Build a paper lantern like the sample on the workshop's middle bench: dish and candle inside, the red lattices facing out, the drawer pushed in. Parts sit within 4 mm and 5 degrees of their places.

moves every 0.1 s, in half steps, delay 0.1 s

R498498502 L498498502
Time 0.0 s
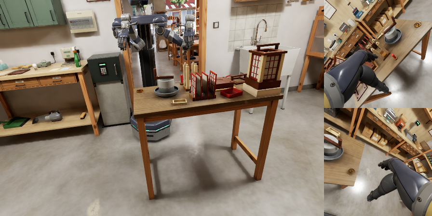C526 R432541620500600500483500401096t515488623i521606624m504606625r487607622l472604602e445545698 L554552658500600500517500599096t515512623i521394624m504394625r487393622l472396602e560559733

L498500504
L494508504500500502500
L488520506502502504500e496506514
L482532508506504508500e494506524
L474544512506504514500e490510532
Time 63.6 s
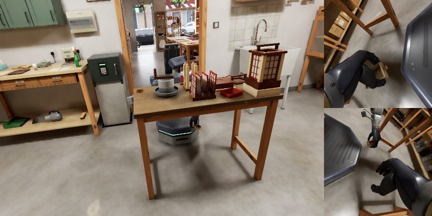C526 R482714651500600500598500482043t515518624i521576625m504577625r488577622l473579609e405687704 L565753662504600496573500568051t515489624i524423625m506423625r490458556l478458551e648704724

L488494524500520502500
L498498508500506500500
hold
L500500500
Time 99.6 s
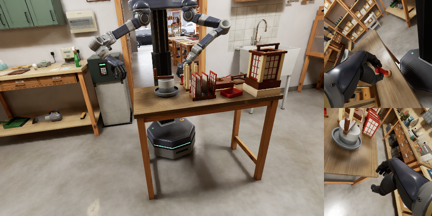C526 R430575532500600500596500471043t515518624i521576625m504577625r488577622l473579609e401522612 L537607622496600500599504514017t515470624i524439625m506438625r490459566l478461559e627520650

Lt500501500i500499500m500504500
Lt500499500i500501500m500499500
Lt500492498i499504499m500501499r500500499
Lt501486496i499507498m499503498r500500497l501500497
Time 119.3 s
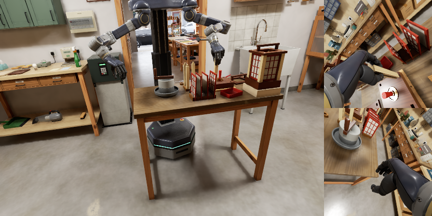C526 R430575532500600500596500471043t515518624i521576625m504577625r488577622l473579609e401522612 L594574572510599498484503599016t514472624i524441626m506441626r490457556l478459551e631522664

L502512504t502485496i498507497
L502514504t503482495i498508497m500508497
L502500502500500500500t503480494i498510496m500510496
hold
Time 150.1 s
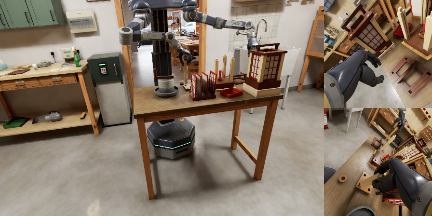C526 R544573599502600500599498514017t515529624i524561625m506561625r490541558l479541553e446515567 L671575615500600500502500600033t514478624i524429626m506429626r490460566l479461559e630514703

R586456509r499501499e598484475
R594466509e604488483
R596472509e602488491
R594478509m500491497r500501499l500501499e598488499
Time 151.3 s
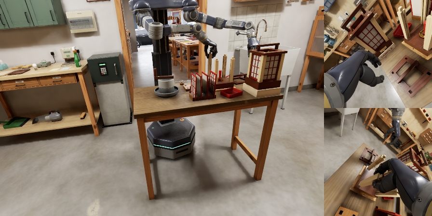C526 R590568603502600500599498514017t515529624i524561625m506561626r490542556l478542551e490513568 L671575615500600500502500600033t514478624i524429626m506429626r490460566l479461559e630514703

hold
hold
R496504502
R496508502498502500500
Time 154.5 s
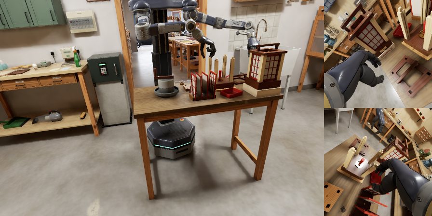C526 R574561563504600500599496513033t515523624i524571625m506571625r490540565l478539559e468514564 L671575615500600500502500600033t514478624i524429626m506429626r490460566l479461559e630514703

R461542412
R467550426
R481550458
R492544486
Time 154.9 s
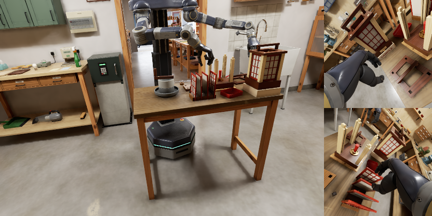C526 R567571545505600501599495514033t515523624i524571625m506571625r490540566l478539559e467520566 L671575615500600500502500600033t514478624i524429626m506429626r490460566l479461559e630514703

R496526500
hold
hold
hold
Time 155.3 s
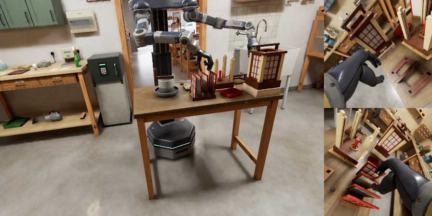C526 R567575544505600501599495514033t515523624i524571625m506571625r490540566l478539559e467522566 L671575615500600500502500600033t514478624i524429626m506429626r490460566l479461559e630514703

R498506500500500498500t500504500i500496500m500495500
R498516500t500505500i500495500
R498520502t500505500i500495500m500495500
R498520500500500498500t500504500i500495500m500495500
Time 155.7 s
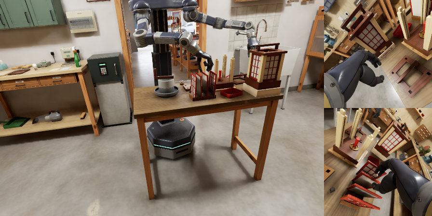C526 R567578544506600501599494514025t515527624i524567625m506566626r490540566l478539559e467524567 L671575615500600500502500600033t514478624i524429626m506429626r490460566l479461559e630514703

R498520502t500504500i500495500m500495500
R498516502t500504500i500495500m500495500e508504502
R498508500500500500500t500504500i500495500m500494500e508496498
Rt500504500i500495500m500495500
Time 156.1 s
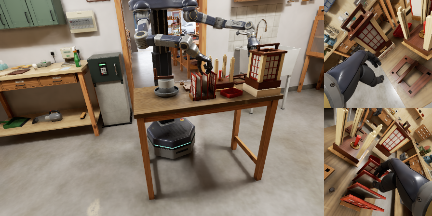C526 R567582544506600501599494514014t515531624i524561625m506561626r490540566l478539559e468525568 L671575615500600500502500600033t514478624i524429626m506429626r490460566l479461559e630514703

Rt500504500i500495500m500494500
Rt500504500i500494500m500494500
Rt500505500i500494500m500494500
Rt500501500m500499499
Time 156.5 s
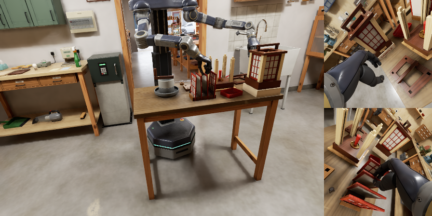C526 R567582544506600501599494514004t515535625i524555626m506554626r490540566l478539559e468525568 L671575615500600500502500600033t514478624i524429626m506429626r490460566l479461559e630514703

Rt500506498i499498499m500497498
Rt501513495i498496497m500495496r500500497l501500497
R498498502t502517494i498495497m500493497
Rt502515494i498494497m499493496r500500497
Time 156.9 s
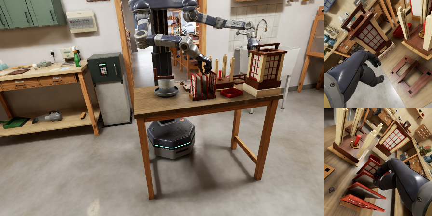C526 R567582544506600501599494514001t515537624i524553625m506553625r490540564l479539558e468525568 L671575615500600500502500600033t514478624i524429626m506429626r490460566l479461559e630514703

Rt501515495i498493498m499492497r500500497l501501498
Rm499492496l501501498
R496494502i499493497r500500497l500500498
R496476502r500500497l500500498
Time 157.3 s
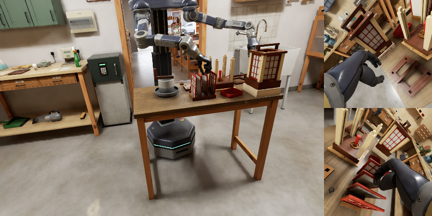C526 R567582544506600501599494514001t515537624i523553625m506553625r490540561l479540555e468525568 L671575615500600500502500600033t514478624i524429626m506429626r490460566l479461559e630514703

R496452500
R498426500r500501497l500501498
R498410502e496452482
R498396502
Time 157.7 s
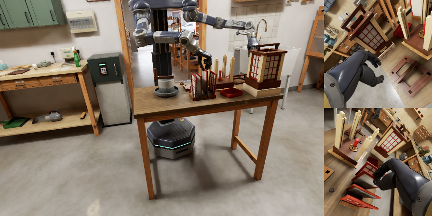C526 R567570544506600501599493514001t515537624i524553625m506553625r491541558l479541553e466518565 L671575615500600500502500600033t514478624i524429626m506429626r490460566l479461559e630514703

R496390502r499501499l500501499
R498386502e506444486
R500386504e508440488
R508388512i498494498r500502499l500500499e518438490
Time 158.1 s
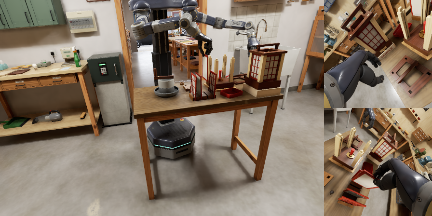C526 R567546544506600501599494514001t515537624i524553625m506553625r490541557l478542552e466505562 L671575615500600500502500600033t514478624i524429626m506429626r490460566l479461559e630514703

R518394520e526442494
R534402534e540442499 Le502498496
R549414547e554444503
R563434559e564454507
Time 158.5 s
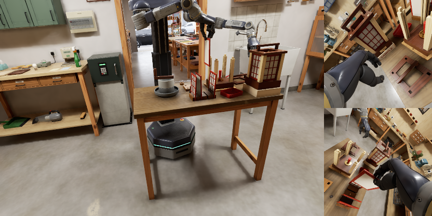C526 R573523550506600501599494514001t515538624i523554625m506553625r490543556l478542551e474492561 L671575615500600500502500600033t514478624i524429626m506429626r490460566l479461559e630514703

R571452567e570464513
R577470571500500502500e576472519
R579482575e580476523
R579488575
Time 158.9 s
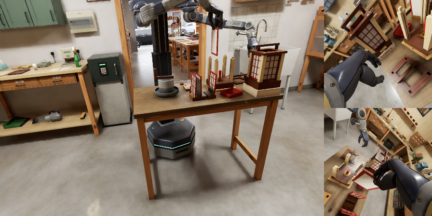C526 R590514564505600501599495515001t515538624i523554625m506553625r490543556l478542551e490485565 L672575615500600500502500600033t514478624i524429626m506429626r490460566l479461559e630514703

R579494573
R579496573
R575500573e579486547
R571508569
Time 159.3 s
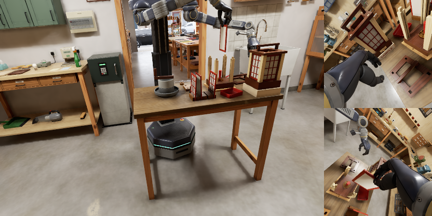C526 R608513580505600501599495515001t515538624i523554625m506553625r490543556l478542551e507482574 L671575615500600500502500600033t514478624i524429626m506429626r490460566l479461559e630514703

R565518563
R543532545500502500500
R520538522
R504524506
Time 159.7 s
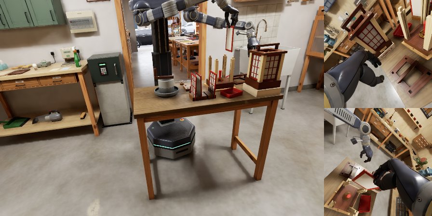C526 R621519592504600501599496514001t515538624i523554625m506553625r490543556l478542551e517485581 L672575615500600500502500600033t514478624i524429626m506429626r490460566l479461559e630514703

hold
hold
hold
hold
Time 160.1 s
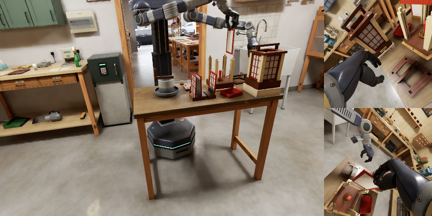C526 R622521592504600501599495514001t515538624i523554625m506553625r490543556l478542551e517486581 L671575615500600500502500600033t514478624i524429626m506429626r490460566l479461559e630514703

hold
R494508502498494498500
R494518502496488498500
R494524502498492500500
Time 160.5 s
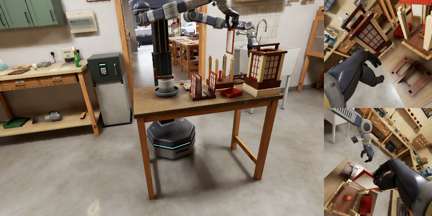C526 R621522592505600500598495517001t515538624i523554625m506553625r490543556l478542551e517487581 L671575615500600500502500600033t514478624i524429626m506429626r490460566l479461559e630514703

R496526504
R496528504
R496526502
R496516500
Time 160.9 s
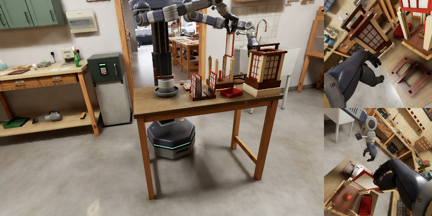C526 R621528593505600500598495519001t515538624i523554625m506553625r490543556l478542551e517491580 L671575615500600500502500600033t514478624i524429626m506429626r490460566l479461559e630514703

hold
hold
hold
hold
R498514502e508500504
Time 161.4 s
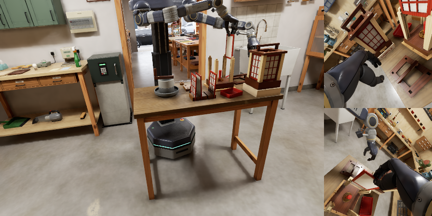C526 R621530592505600500598495519001t515538624i523554625m506553625r490543556l478542551e517491580 L671575615500600500502500600033t514478624i524429626m506429626r490460566l479461559e630514703

R500532502500500502500
R500546502
R498556502
R496564502
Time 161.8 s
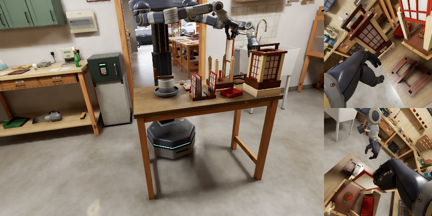C526 R622540593504600500598496519001t515538624i523554625m506553625r490543556l478542551e517495581 L671575615500600500502500600033t514478624i524429626m506429626r490460566l479461559e630514703

R496566500
R496566502e504530506
R496566502500500500500
R496566502
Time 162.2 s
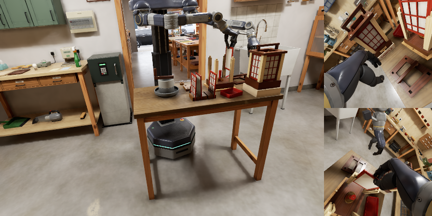C526 R622555592503600500598497519001t515538624i523554625m506553625r490543556l478542551e517503581 L671575615500600500502500600033t514478624i524429626m506429626r490460566l479461559e630514703

R498564502
R498554500
R496544502
R496532502
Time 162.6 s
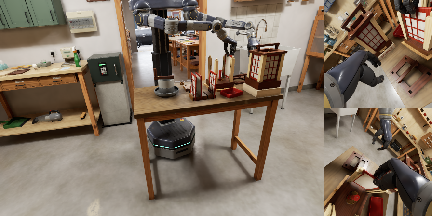C526 R622567592503600500598497519001t515538624i523554625m506553625r490543556l478542551e517510583 L671575615500600500502500600033t514478624i524429626m506429626r490460566l479461559e630514703

R496520502
hold
hold
hold
hold
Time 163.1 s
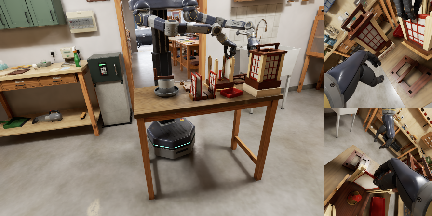C526 R622570592504600500598496519001t515537624i523554625m506553626r490543556l478542551e517511584 L671575615500600500502500600033t514478624i524429626m506429626r490460566l479461559e630514703

Rt500508498i500497499m500496499
R496498502t499500500i500499500m500499500
Rt500499500i500502500m500501500
R496494502t500498500i500503500m500503500
R496478502t500497500i500504500m500504500
R494458498t500492500i500509500m500510500r500499502l500499501e502476492
R478440480t500491500i500511500m500512500r500496504l501497503e486464476
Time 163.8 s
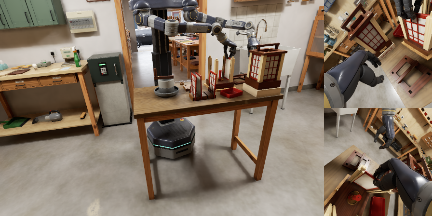C526 R622567592503600500598497519008t515534625i523558626m506557626r490543556l478542551e517509583 L671575615500600500502500600033t514478624i524429626m506429626r490460566l479461559e630514703

R459434457500502502500r500499505l501498505
R439452435m500505500r500499503
R427476423500502504500r500501505l500500502
R423494417500502504500l500501503e438504463
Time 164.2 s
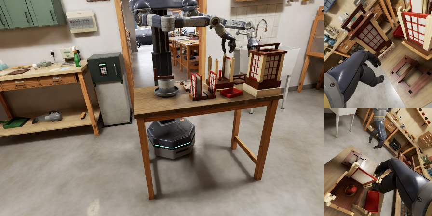C526 R612556581502600500598498518027t515526624i523568626m506568626r490541561l478539555e506504573 L671575615500600500502500600033t514478624i524429626m506429626r490460566l479461559e630514703

R423504417500502504500e440502467
R423512417r500500502l500500502
R425518419500502502500l500500501
R429528425500502504500r500499501
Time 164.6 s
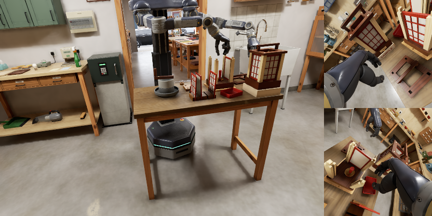C526 R596557562500600500599500516027t515526624i523568626m506568626r490541565l478540558e492507567 L671575615500600500502500600033t514478624i524429626m506429626r490460566l479461559e630514703

R435538431500502504500r500499501l501500501e466516492
R447552443
R461564459
R478560478498500502500l500499501
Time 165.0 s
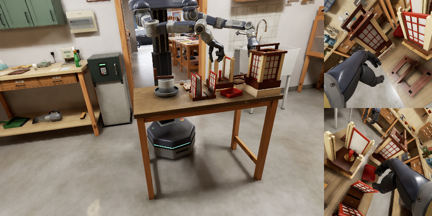C526 R583568548498600500599502515027t515526624i523568626m506568626r490540566l479540559e485513566 L671575615500600500502500600033t514478624i524429626m506429626r490460566l479461559e630514703

R492544494
R498522502
hold
R496498502
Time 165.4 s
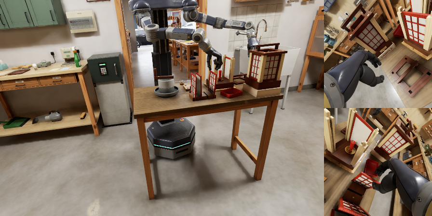C526 R582576546497600499599503515027t515526624i523568626m506568626r490540566l478539560e486516567 L672575615500600500502500600033t514478624i524429626m506429626r490460566l479461559e630514703

hold
hold
hold
R498506502t500506500i500495500m500494500
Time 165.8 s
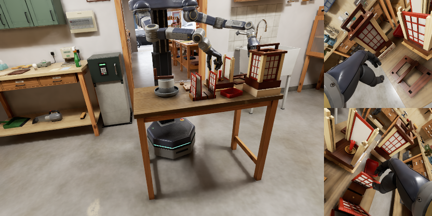C526 R582576546497600499599503515027t515526624i523568626m506568626r490540566l478539560e485516567 L671575615500600500502500600033t514478624i524429626m506429626r490460566l479461559e630514703

R496514500502502498500
R496518500i500494500m500494500
R496520500t500505500i500494500m500494500
R496518502t500504500i500494500m500494500
